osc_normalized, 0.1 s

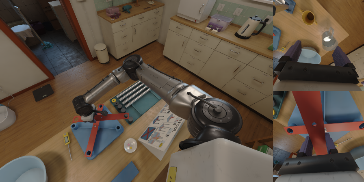R 537 -192 163, 0 0 -100, -45 89 0, 39. L 360 330 310, 0 0 -100, 0 100 0, 94. Base. Camera 188 -67 808, 22 -54 -81, -92 -38 0

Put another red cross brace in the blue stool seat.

[0.051, 0.056, -0.001, -0.009, -0.006, -0.033, 0.40, 0.000, 0.000, 0.000, 0.000, 0.000, 0.000, -1.00, 0.000, 0.000, 0.000]
